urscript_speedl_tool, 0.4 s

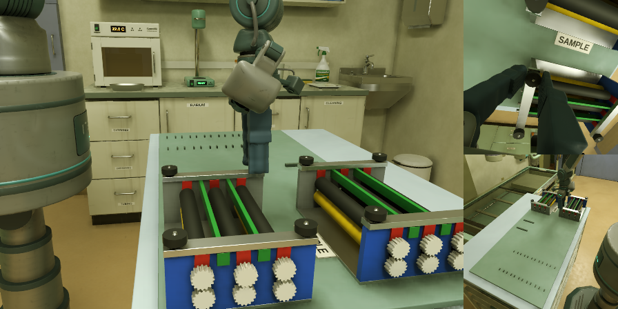R 45 185 567, 3 99 -10, 16 -11 -98, 24. Base. Camera 296, 0 28 96, 100 -1 0

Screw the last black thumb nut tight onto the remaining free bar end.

speedl(in_tool([-0.003, 0.001, 0.001, 0.00, -0.03, 0.27]), a=5)
rq_move(143)
set_base([0.000, 0.000, 0.000])
